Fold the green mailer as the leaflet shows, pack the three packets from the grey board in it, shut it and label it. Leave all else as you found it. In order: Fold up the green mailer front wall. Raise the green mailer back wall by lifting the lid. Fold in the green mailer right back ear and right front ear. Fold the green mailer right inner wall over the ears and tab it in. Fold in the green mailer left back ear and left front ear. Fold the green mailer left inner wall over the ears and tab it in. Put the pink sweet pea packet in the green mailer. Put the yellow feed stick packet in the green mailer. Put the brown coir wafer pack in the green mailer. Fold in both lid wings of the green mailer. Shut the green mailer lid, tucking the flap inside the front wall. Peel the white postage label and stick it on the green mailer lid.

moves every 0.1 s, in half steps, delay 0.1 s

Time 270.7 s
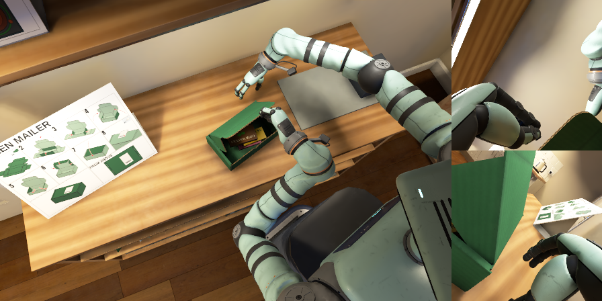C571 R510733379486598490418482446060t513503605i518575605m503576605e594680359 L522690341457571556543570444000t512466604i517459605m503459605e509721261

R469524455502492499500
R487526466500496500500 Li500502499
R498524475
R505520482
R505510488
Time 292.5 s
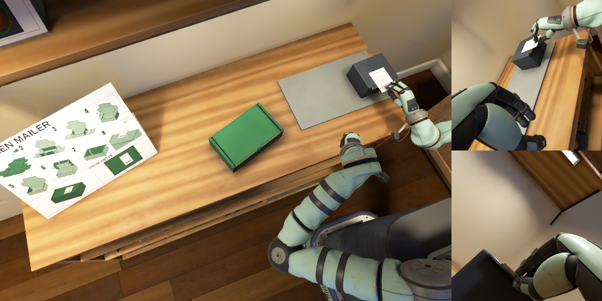C571 R633731383468550580481413546000t513534604i517545605m503546606e719695338 L581714320500600500474500404022t513478604i518443605m503443605e531703249

R502498499
R500488500
R499476503
R499468503
R499460503e503476510
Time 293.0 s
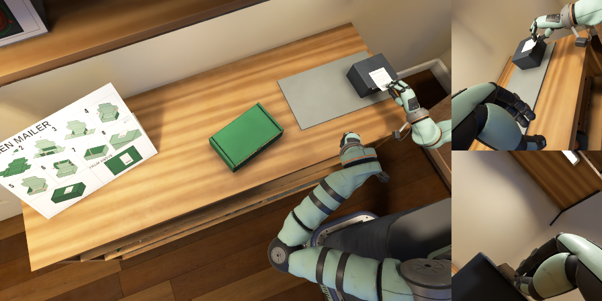C571 R633727383468550580481414547000t513535603i518544605m503544605e720694339 L581714320500600500474500404022t513478604i518443605m503443605e531703249

R501446502e506468513
R500438500e508466512
R495438491498500501500e505472509
R487444479496500499500e498482507
R474466454491502497500e482504504
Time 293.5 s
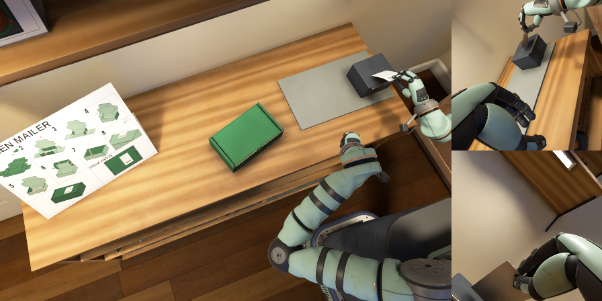C571 R632713382468551580481414548000t513535603i518544605m504544605e721686342 L581713320500600500474500404022t513478604i518443605m503443605e531703248

R463486430485504494500e466528498
R451498413483504493500e449546491
R446502404481502494500m500497499e436558483
R448502405481502494500e431562474
R455502414483504493500e430560466
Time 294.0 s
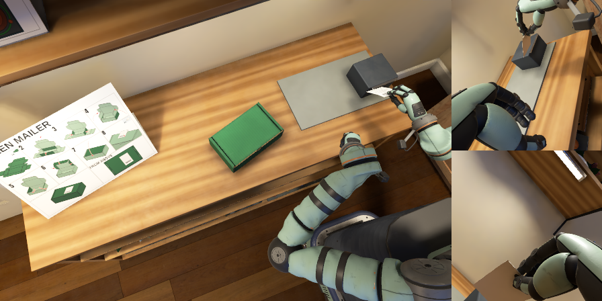C571 R620712361473565571478424561000t513535603i518544605m503544605e706699338 L581714320500600500474500404022t513478604i518443605m503443605e531703249

R466502435486504496500e446544469
R479500461491502499500e466528480
R492498482497500499500
hold
hold
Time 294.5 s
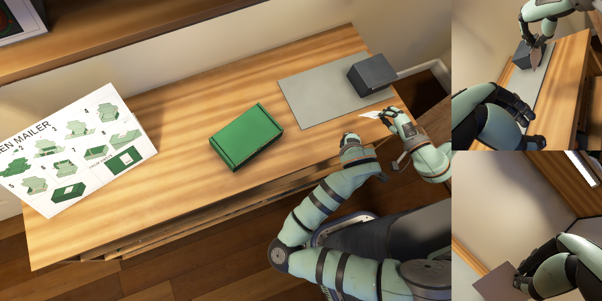C571 R613713348477572566476430568000t513535603i518544605m503544605e698706332 L581714320500600500474500404022t513478604i518443605m503443605e531703249

hold
hold
hold
R504498499
hold
hold
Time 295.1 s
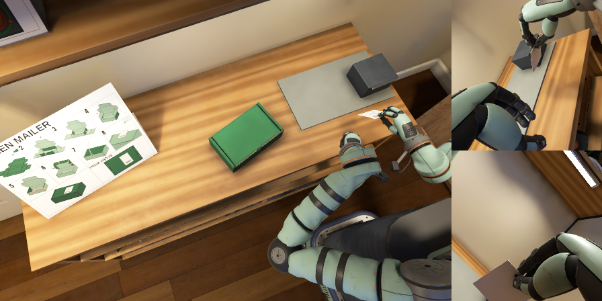C571 R614713348477572566476430568000t513535603i518544605m503544605e698706332 L581714320500600500474500404022t513478604i518443605m503443605e531703249

R502498499
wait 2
B502502502
B507510509
R500498500 B514520518
R492500501499500498500 B521530527
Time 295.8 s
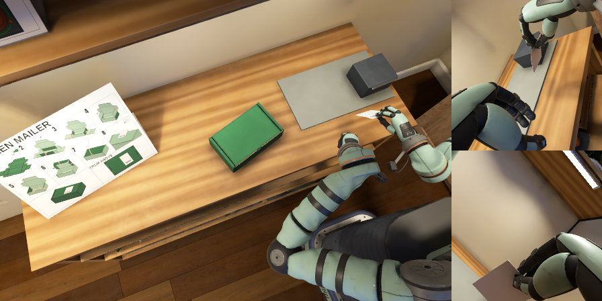C571 R607713348474571565475430567000t513535603i518544605m503544605e690706335 L576713319499600500476500403022t513478604i518443605m503443605e526703247

B527539534
B532545539
B534549543
B534550545
B534550544
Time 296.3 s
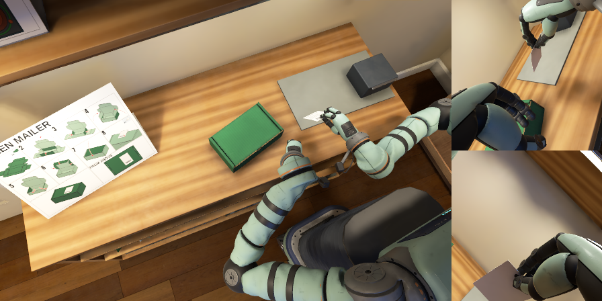C571 R559713347466572560464431563000t513535603i518544605m503544605e645706347 L532714314500600500492500400022t513478604i518443605m503443605e496703234

B532546541
B528541536
B523533529
B517524521
B510514513
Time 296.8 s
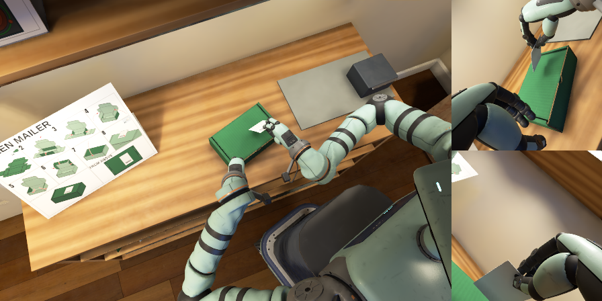C571 R521713339459572556456431557000t513535603i518544605m503544605e607706350 L498714303500600500504500400022t513478604i518443605m503443605e474703220

hold
hold
hold
hold
hold
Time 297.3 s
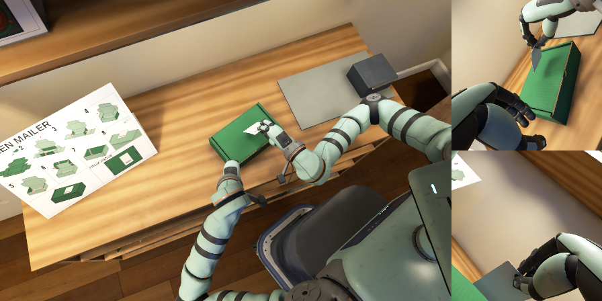C571 R520713339458572555456430557000t513535603i518544605m503544605e605706350 L498713302500600500505500400022t513478604i518443605m503443605e472703218

hold
hold
hold
R504506501508500506500 L507500515500508500500
R501518504521500512500 L509504533500518500500
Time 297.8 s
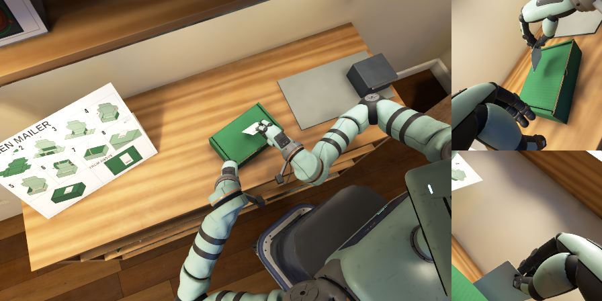C571 R520714339456568559458426553000t513535603i518544605m503544605e605706350 L498714305500600500501500400022t513478604i518443605m503443605e473703220

R499530509533498519500 L511510560498532501500
R498540513539498523500e498498501 L515516584498544501500
R499540511534498520500 L517518598499552503500
R502534506526498515500 L519520603499556503500e531504603
R504528501513500508500 L519520603500556500500e539498607
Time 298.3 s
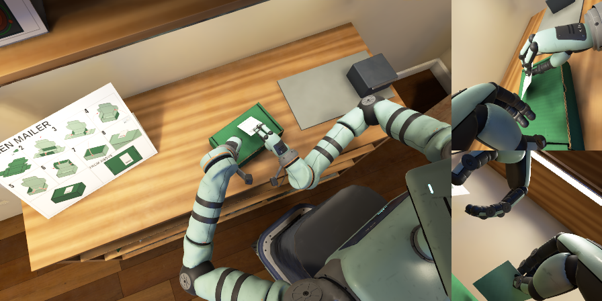C571 R518723342446540574472409529000t513535603i518544605m503544605e605707349 L500719327499600498461497408022t513478604i518443605m503443605e477705242

R505526496503500503500 L520518601501554502500e541484607
R506524492 L521518592501550502500e543476600
R508522491 L522520579501542502500e546474590
R508520493 L525522557501526502500
R506516494 L529524537503512501500
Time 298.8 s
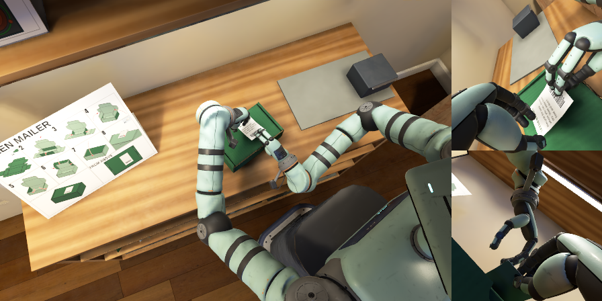C571 R520731341445538574473408528000t513535603i518544605m503544605e605711346 L506727351497600497427496432022t513478604i518443605m503443605e488699267

R504508492 L526526523
L521524514
R499498498 L513522506
L504520501500500500500
Rt501506498i499494497 L501518497
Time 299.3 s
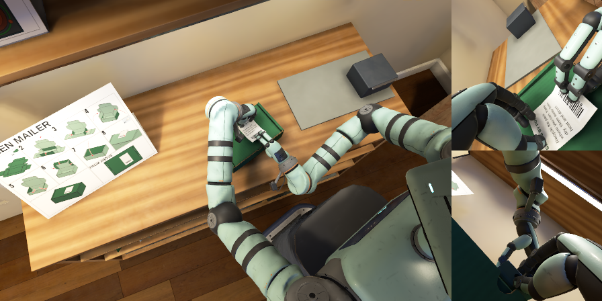C571 R520732340445539574473408528000t513535603i518544605m503544605e605712345 L510733354497600498426497433022t513478604i518444605m503443605e493701270

L499514498
L499514496
hold
Li500498501
Lm500498501
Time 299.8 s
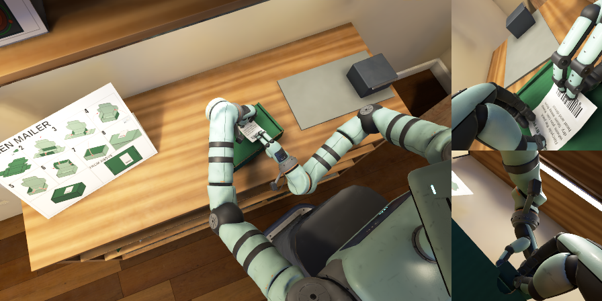C571 R520732340445539574473408528000t513535604i517544604m503543605e605712345 L510734355498600499426498433021t513478604i518445605m503445604e494701270

hold
Li500497501m501497502
Lt500501500
R498498501 Li500497502
Li500496502m500496502
hold
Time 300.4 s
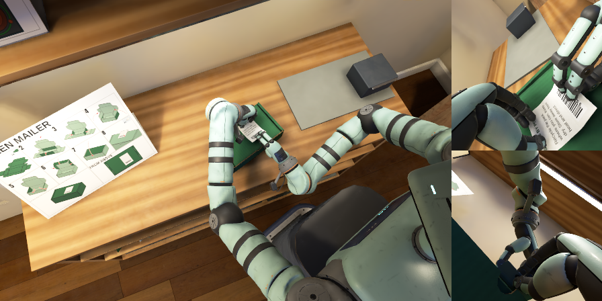C571 R520732340445539574473408528000t513535604i517544604m503543605e605712345 L510733355498600499426498433021t513478604i517445605m504445605e494701270

Li501495501
Lm500496502
Rt501503499i500497499m500498499 Li501495501
Rt499500500i500499500m500499500
R498496501t500499500i500501500m500501500 Lt500499500i501495501m499496502
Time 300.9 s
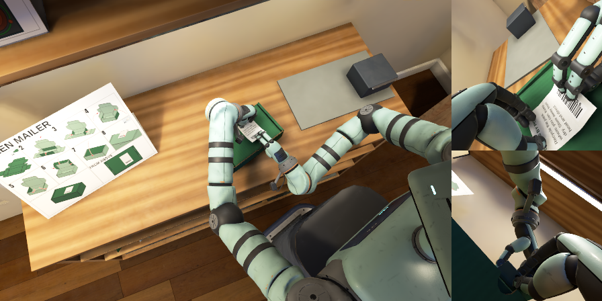C571 R520732340445539574473408528000t512534604i517544605m503544605e605712345 L510733354498600499426498433022t513479604i518445605m504444605e494701270

Rt500498500i500502500m500502500 Li501494501m499495502
Rt500498500i500503500m500503500
Rt500497500i500503500m500504500
Rt501495500i500503500m500504500
L497514499
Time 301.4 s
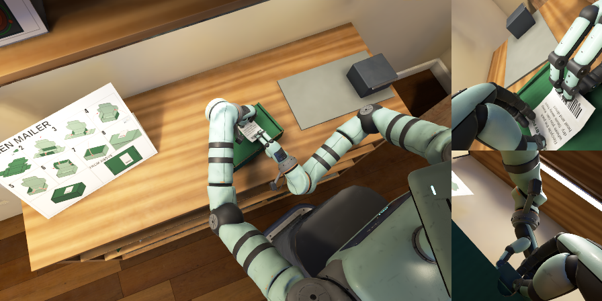C571 R519732340445539574473408528004t512531604i517547604m503548605e605712345 L510733354498600499426498433022t513478604i518443605m504444605e494702270

Rt501496500
Ri500501500
Li500496501
Lm499495503
R500498500 Lm499494503
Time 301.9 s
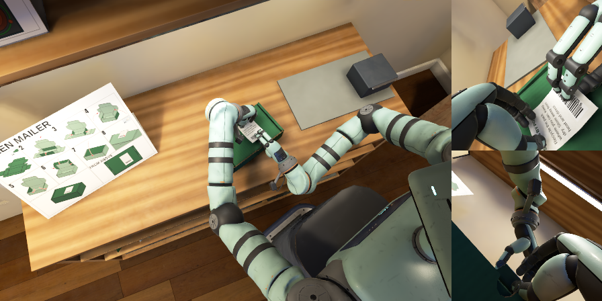C571 R520732340445539574473408528008t512529603i517549604m503549605e605712346 L510733354498600499426498433022t513478604i518443605m504444605e494701270

R500496500 Li499496502
R500494500
hold
hold
R501496502
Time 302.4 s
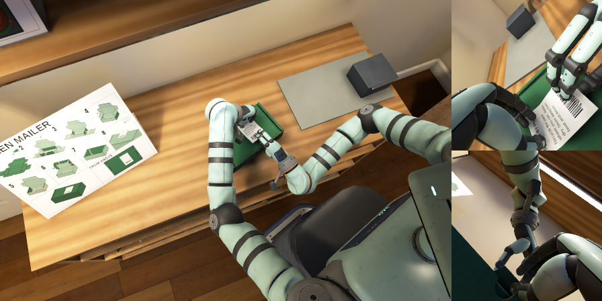C571 R519731340445539574473408528010t512526604i517549604m503549605e605712346 L510733354498600499426498433022t513478604i518443606m503444606e494701270

Rt501501500 Li500496500
Lm500494502
Rt501502500
hold
Lm500493502
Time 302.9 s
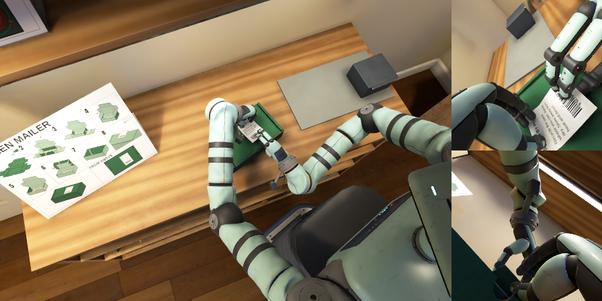C571 R520731340445538574473408528009t513528604i517549604m503549605e605711346 L510733354498600499426498433022t513478604i518443605m503444605e494701270

Rt500501500
Rt500501500
R504498494
R510498486t500501500
R518496477
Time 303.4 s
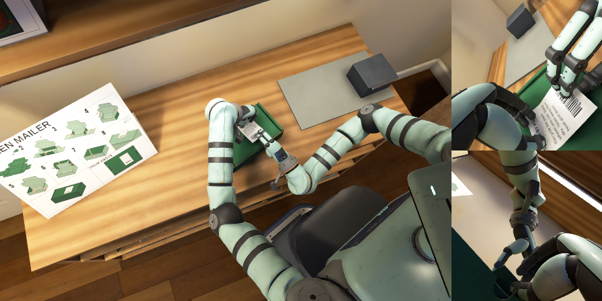C571 R520731340445539574473408528010t512526605i517549604m503549605e606712346 L510733354498600499426498433022t513478604i518443605m504443605e494701270

R524494469e508510493 Li499497501
R525494467m500502500e508510493
R524498469t500499500i500502500m500503500e510514491
R518498477
Rt500498500i501502500 Lm500496502
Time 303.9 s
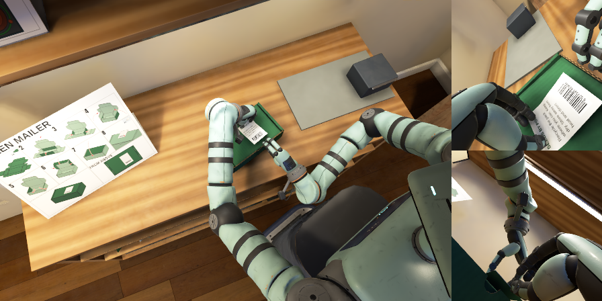C571 R526730332445539574473408528010t512528604i517550604m503551605e608716343 L510733354498600499426498433022t513478604i517444605m503442605e494701270

Ri501502501
hold
Lm500496502
Lm500497502
Rt500499501
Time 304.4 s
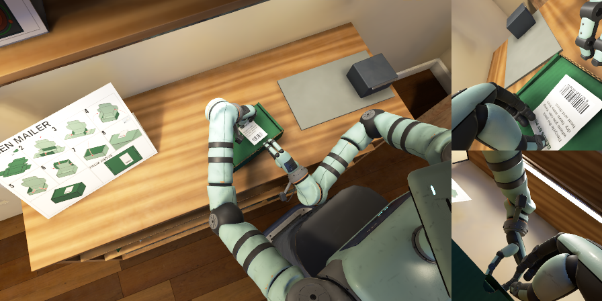C571 R527730331445539574473408528012t512527604i518552605m503552605e608716343 L510733355498600499426498433022t513478604i517444605m503442605e494701270

Li501496501
hold
R499502503492500496500 Li501495501
R497504503482500491500 Lm500497502
R497506503472502486500
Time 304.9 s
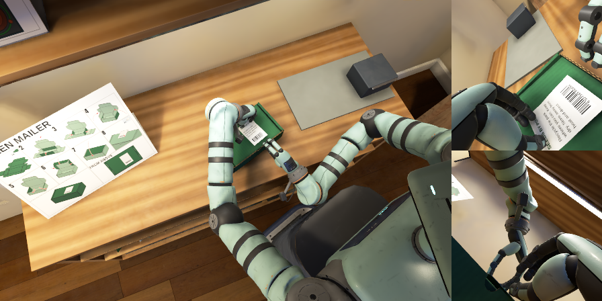C571 R526731332447545572470411534014t512526605i518552605m503552605e609716343 L510733355498600499426498433022t513478604i518444605m504442605e494701270

R496510506467502483500 Lm500498502
R496514508477500488500
R496518508490500495500e497494503 L501514496
R492514509 L503512491
R491506511 L507510483
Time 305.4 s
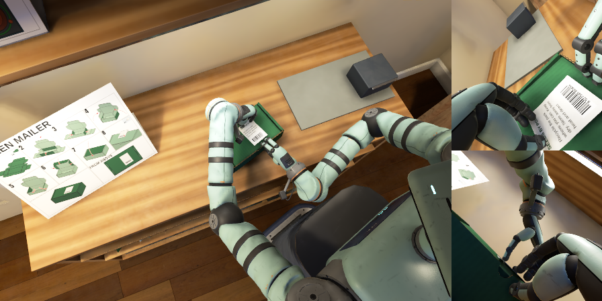C571 R525736334452561563463421548013t512526605i518552605m503552605e609715344 L510733354498600499426498433022t513478604i518443605m503443605e493702270

L515508474i501495501m500498502
L521510468
R499500504500500500500t501503499 L526510464i500499500m503501501
L526510464i499502500m504503501
Rt501506499 L522510470i499504499m503503500
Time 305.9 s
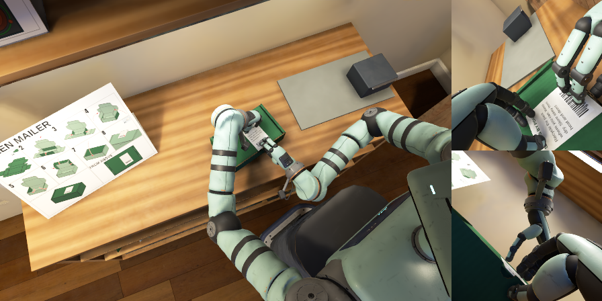C571 R525736334452562562462421549017t512523605i518552605m503552605e609715344 L515733348497600500426498432025t513478604i518439606m502442606e492706264

Rt501506499 L520508472
Rt501507499 L517508474i500503499
Rt501508499 L515508476
L510508484
Rt501508498 L504506492i501500501
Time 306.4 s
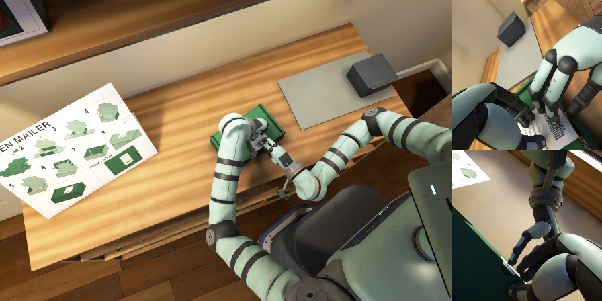C571 R524736334452562562462422549015t513525605i518552605m503552605e609715344 L519734342497600499426497433020t513478604i517444605m504446605e491709260

Lm500497501
Rt500507498
R501496502t500507498 Lm500496501
Li500499500
Li500498500m499496501
Rt499506499
R502494499 L499500498
R508480491 L499486498i500498501
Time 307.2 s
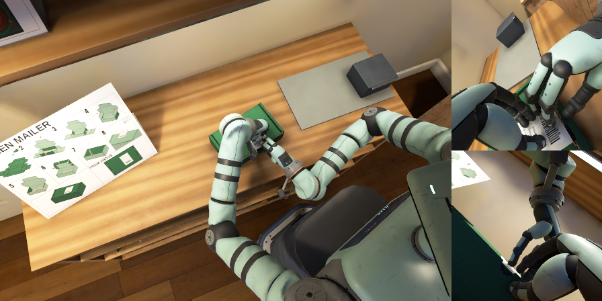C571 R524736334452562562462421549012t513528604i518552605m503552605e609715344 L519734342497600498426497433021t513478604i518444605m503444605e491708260

R515466487499500498500t499500499i500503500m500503500 L499468496t500504500i500495500m500494501
R526458489494496494500t500490500i500509500m500509500 L491452486500496500500t500509500i500491500m500491500e484486497
R537452498487488487500t500481501i500514500m500514500 L476448472500488500500t500513500i500488500m500489500
R551448515478478478500t500478501i500517500m500516500e549438568 L455454452502480499500i500491500m500492499
R561446533471472468500t500478501i500518500m500518500e568402587 L433460436502474499500
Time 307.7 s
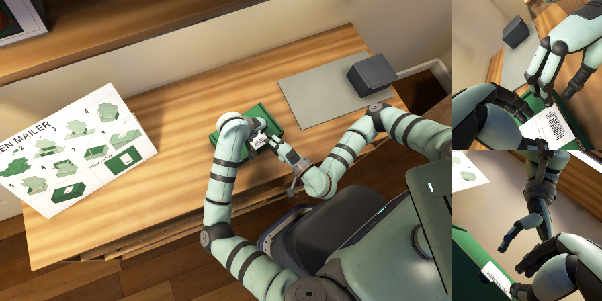C571 R533725334454573551449431552036t512516604i518565606m503565605e617708353 L513723336497600499432497426044t513488605i518432606m503431606e484705255

R563444538467470464500t500481500i500516500m500517500e580374585 L424460428501470497500
R559446533469470468500e584360570 L423460426501468497500
R544460519477478476500e567400537 L432464432499472498500
R523474507486486483500e558526485 L440468439499476498500
R516484510491494492500e552598454 L450474451502480499500
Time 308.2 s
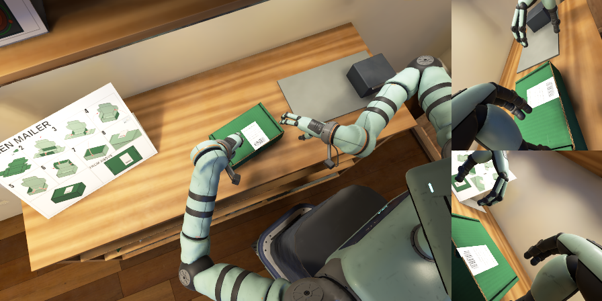C571 R546715340466591523424459550071t512498605i518581606m503581605e637688365 L495714319499600500453500412048t513491604i518430605m503430605e473701233

R512494511497500497500e529566467 L465482465500486500500
L481486479498492501500
L491494492500496500500
hold
hold
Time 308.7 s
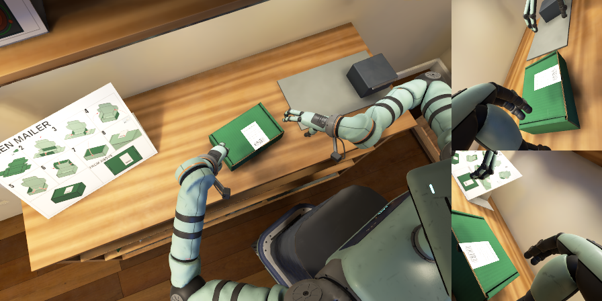C571 R547714341469593520422463550072t512497604i518581606m503582605e641696361 L488711312500600501462500408048t513491604i518430605m503430605e471700227

hold
hold
R501500516499496498500t500503500i500498500m500497500
R500504540496490495500t500505500i500496500m500495500
R498508572494482489500t500505500
R497512600493476484500i500497500m500496500 Lt500496500i500503500m500503500
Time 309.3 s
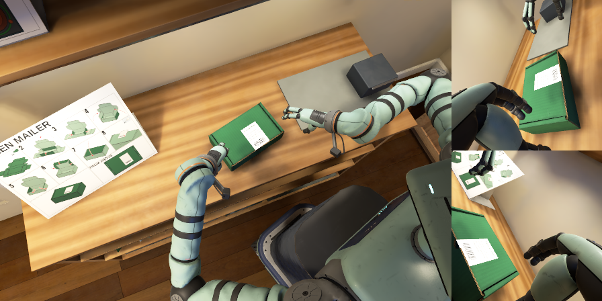C571 R547715348471594517418467546065t513500605i518578606m503578605e647687364 L488711312500600501461500408048t513491604i518430605m503430605e471700227

R493514616492468482500t500504500m500498500 L511502509498506501500t500490500i500508500m500508500
R486516618493460484500t500501500 L522508522498512501500t500488500i500512500m500512500
R473518604494452487500t500503500m500499500 L536516541498520501500t500496500i500505500m500506500
R460518584496446493500t500499500 L552524557498528501500t500495499i500503499m500501500
R450518565499444498500 L561528564498534501500t500499500i500503500m500501500e537518582
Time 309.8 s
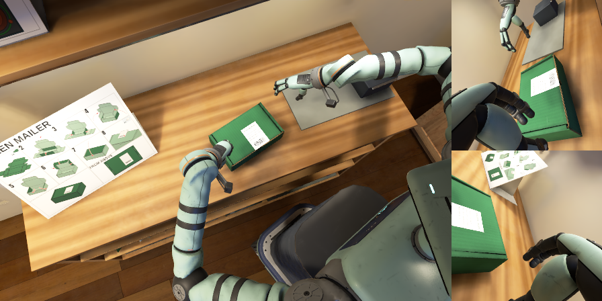C571 R542721377483599502402483513059t513504604i518576606m503576605e642672369 L495714319499600499451498413030t513482605i518440605m503439605e473701238

R445520545503442501500t500499500 L562530568501534502500t500497500i500504500m500504500e544516584
R441524525501442502500 L564528568501534502500t500499500i500501500m500501500e546508582
R435526506501446502500 L562528562498532501500t501493499i500504499m500503500e547502579
R431526482503458501500 L550528551498524501500t500501500i500501500m501500500e544504564
R431526462503472501500m500501500 L537528536501516502500t500497500i500503500m500502500
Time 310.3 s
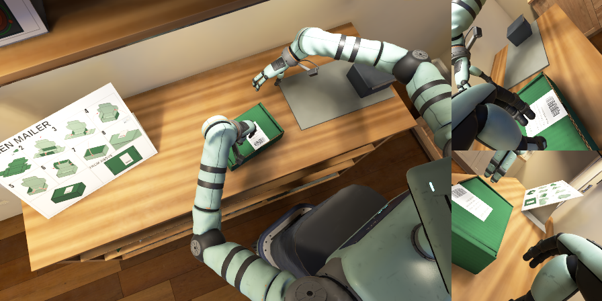C571 R524728385484598492409482462060t513503605i518576606m503575605e613682366 L511723338498600497426496433022t513477604i518444605m503441605e485703260

R435526448502480499500 L528530522503508501500t500501500i500499500
R444524445502486499500 L521532514t500497500i500501500
R464524455503492501500 L513528506t500501500i500499500m500501500
R483526468501496502500 L507520502
R496526476500498500500 L503516501
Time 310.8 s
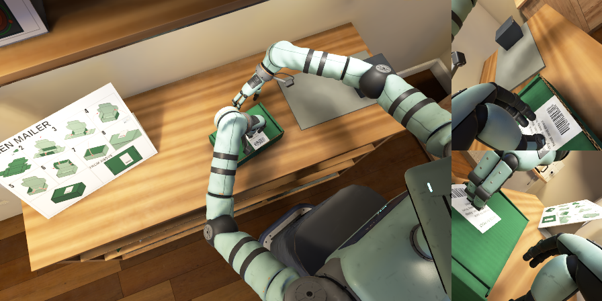C571 R510737373485598490416482448060t513503605i518576606m503576605e599687360 L517732344497600497422496437020t513477604i518444605m503443605e491707263

R503522482 L500514500
R505512488 L500506500
L497506503i500499501m500499501
L492504507i500498501
L490504509m500497501
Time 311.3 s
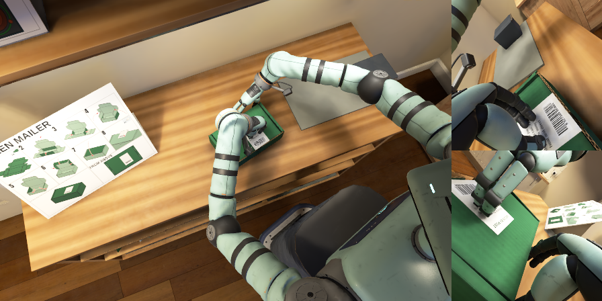C571 R510741369485598490417482448060t513503605i518576606m503576605e600689359 L517734345497600498422497437020t513478604i518446605m504445604e492707264

L491506511i499497501m500497501
Ri500499499 L491506511i499496501m500497502
Ri500499500 L491506511
L490506509i500495501m500497502
L490506509m499496502
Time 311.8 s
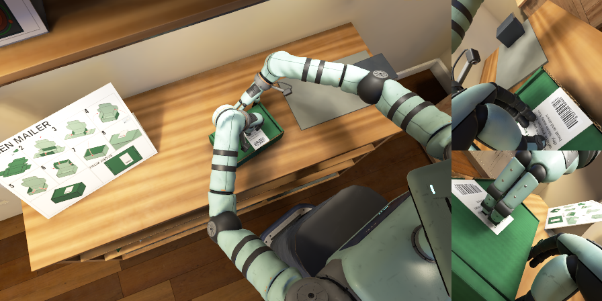C571 R510741370485598490417482448060t513503605i518575605m503576605e599689359 L515734348498600498422497437020t513478604i518445605m504445605e492705266

L492506507i500495501
Lm499495502
Li499495501
hold
L498508501498500501500m500495502
hold
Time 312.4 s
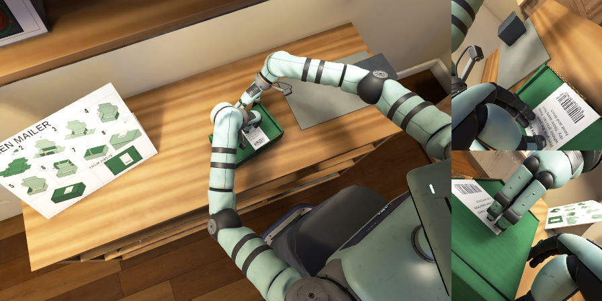C571 R510741370485598490417482448060t513503605i518575606m503576605e599689359 L514734349498600498422497437022t513478604i517443605m503444605e493704267

Li500497501
R500496500 L499504498
R500480506500502500500 L499490498
R500462513500506500500t500503500i500499500m500497500 L499474498t500504500i500494501m499491502
R509448514502514499500t500508500i500493500m500492500 L499462492502492499500t500509500i500492499m500490500
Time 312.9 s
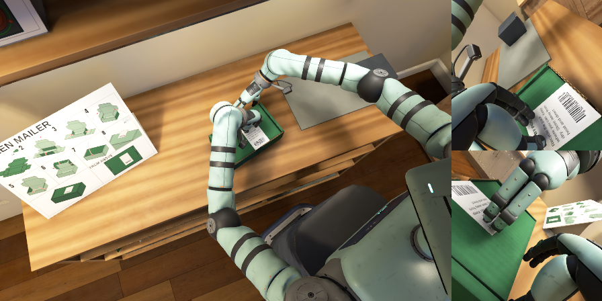C571 R510737372485598490415482449059t513504605i518575606m503576605e600687360 L514732350498600497422496437027t513478604i517440606m503439607e492703267

R522442510503524497500t500512500i500489500m500488500 L500458481508484498500t500511500i500492499m500492499
R545444496502536493500t500511500i500489500m500488500e575452537 L498466467513470496500i500495499m500496498
R563450480503548491500t500511500i500489500m500488500 L493478454516456493500m500499499e488544430
R567464466503550489500t500509500i500494500m500495500 L493482447518450492500e496552422
R559476454501550489500t500503500i500493500m500495500 L492482448520448491500e502552422
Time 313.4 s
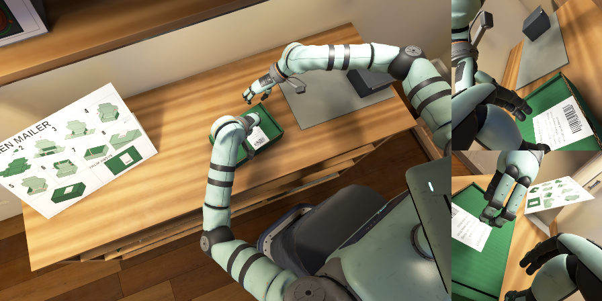C571 R522724370490600499402490483029t513519605i518560606m503559605e621671370 L513724341501599510447509416044t513489604i517432605m503432605e488711252

R538498431498550488500t500503500m500497500 L492484448520448489500e514550426
R520518414496548487500t501507498i500493498m500496499e491500499 L492484448520448489500e524548431
R509524425497538490500t500502500i500499500m500499500 L492484450520448491500e536548436
R504526446500526494500 L495488453520448491500e551550443
R503532470499514496500 L507498464524450496500
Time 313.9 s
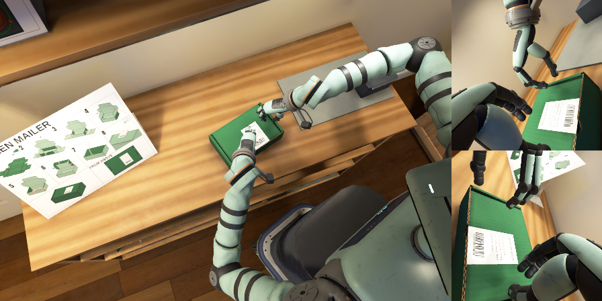C571 R529728352499600501402499522021t513523604i518556605m503556605e621670370 L511720328500595531496531405045t513489604i517432605m503432605e496725232

R503536491 L516508478528452501500
R504528499 L525518492530454507500
R502520499 L532528500533456512500e602538458
R501512497 L534530502534456514500e576522463
Ri500501500 L533530504532460513500e547510476
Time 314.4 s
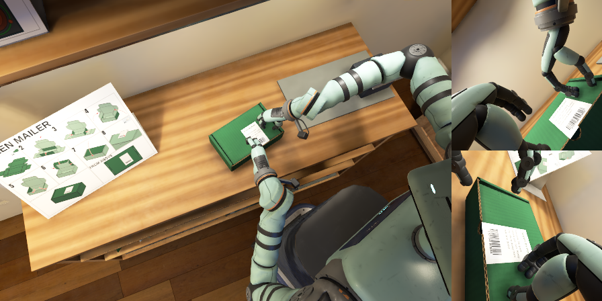C571 R529734351499600500403499524021t513522605i517556605m503556605e621674369 L516725326475581552532558425045t513489604i517432605m503432605e521737220

L525522505526468510500e527506491
L516514503520478508500e513504500
Ri501501500m501501501 L507504502510488505500e505502503
hold
Rt500501500
